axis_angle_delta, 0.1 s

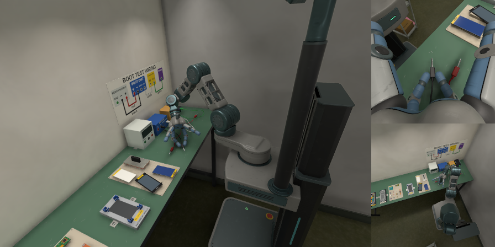R 451 23 33, -45 54 -71, 86 6 -50, 127, tips 0 -126 136, 126 0 136, 0 20 159, -24 0 159. Base. Camera 6 752 635, 42 -76 -49, -89 -44 -9

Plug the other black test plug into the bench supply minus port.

position: 0.0 0.0 1.9; rotation: 0.79 -0.43 0.43 0.1; gripper: 12.4; thumb: 0.0 0.0 0.0; index: 0.0 0.0 0.0; middle: 0.0 -0.4 -0.1; ring: 0.6 0.0 -0.1
base: 0.0 0.0 0.0
